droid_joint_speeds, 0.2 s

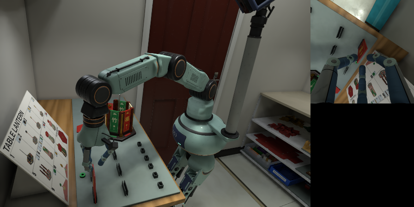R joints -27 55 43 -2 77 28, 605 308 170, 1 1 -100, 100 -1 1, 27, tips 0 -21 147, 18 11 147, -19 11 146. Torso joints 310. Base. Camera 664 823 626, -40 -82 -40, -92 38 13

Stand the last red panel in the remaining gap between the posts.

[0.00, 0.01, 0.02, 0.00, -0.04, 0.00, 0.81, 0.000, 0.000, 0.000, 0.000, 0.000, 0.000, 0.000, 0.000, 0.000, 0.000, 0.000, 0.000, 0.00]
